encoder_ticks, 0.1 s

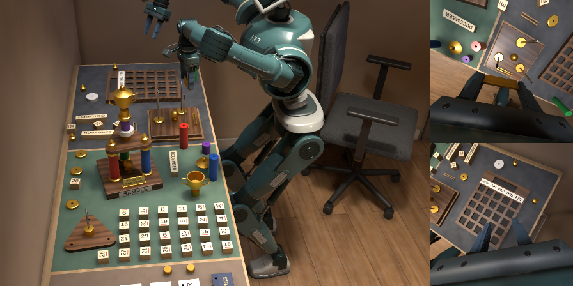R joints 53 82 -42 101 -81 76 -24, 467 -403 205, 36 31 -88, 65 -76 0, 44. L joints 123 20 -109 113 -63 74 97, 352 32 223, 0 1 -100, 23 -97 -1, 69. Torso joints 333. Base. Camera 525 1690 1202, -14 -79 -60, -99 14 4
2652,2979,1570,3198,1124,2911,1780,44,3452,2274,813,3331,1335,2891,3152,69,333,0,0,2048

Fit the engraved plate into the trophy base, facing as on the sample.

2652,2978,1570,3198,1124,2911,1780,44,3406,2229,792,3373,1274,2830,3172,59,333,0,0,2048
